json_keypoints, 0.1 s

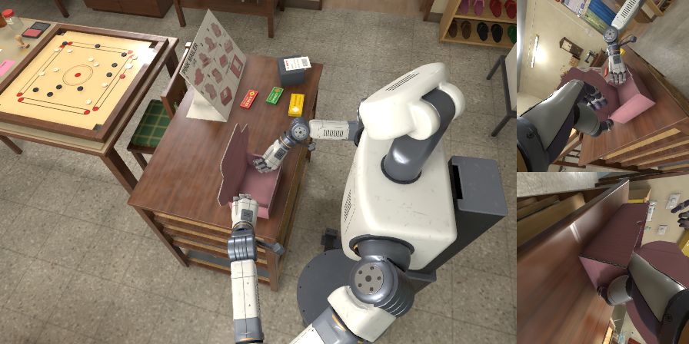R 424 -308 841, 70 -19 -69, 12 98 -15, 4, tips 11 37 123, 19 56 123, 4 57 122, -13 55 121, -27 58 109. L 414 -22 981, 30 -35 -89, 6 94 -35, 31, tips 15 -24 125, 21 -70 126, 4 -70 125, -13 -70 121, -27 -72 109. Base. Camera 229 424 1965, 15 -52 -84, -98 -18 -7
{"right": {"points": [340.2, -284.7, 923.9, 422.6, -319.6, 843.1, 425.6, -295.6, 839.5], "thumb": [11.3, 36.9, 122.6], "index": [19.4, 56.1, 122.9], "middle": [3.8, 56.5, 121.9], "ring": [-12.6, 55.5, 120.9], "little": [-27.4, 58.4, 109.2]}, "left": {"points": [378.7, 20.2, 1087.5, 416.1, 2.1, 972.1, 412.8, -45.8, 989.9], "thumb": [15.4, -23.6, 124.6], "index": [21.4, -69.9, 125.9], "middle": [3.8, -69.7, 125.0], "ring": [-12.9, -70.0, 121.1], "little": [-27.1, -72.5, 108.9]}, "base": [0.0, 0.0, 0.000]}

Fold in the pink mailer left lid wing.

{"right": {"points": [341.3, -283.2, 915.3, 423.2, -315.9, 833.3, 425.6, -296.3, 830.3], "thumb": [18.1, 64.5, 109.9], "index": [19.7, 45.1, 118.6], "middle": [3.9, 55.5, 122.0], "ring": [-12.5, 54.9, 120.8], "little": [-27.1, 58.9, 109.1]}, "left": {"points": [398.2, 51.0, 1100.1, 419.9, 19.6, 983.5, 419.4, -25.9, 1006.9], "thumb": [15.3, -23.8, 124.6], "index": [21.4, -69.8, 125.9], "middle": [3.8, -69.8, 125.0], "ring": [-13.1, -69.6, 121.1], "little": [-27.1, -73.4, 108.8]}}
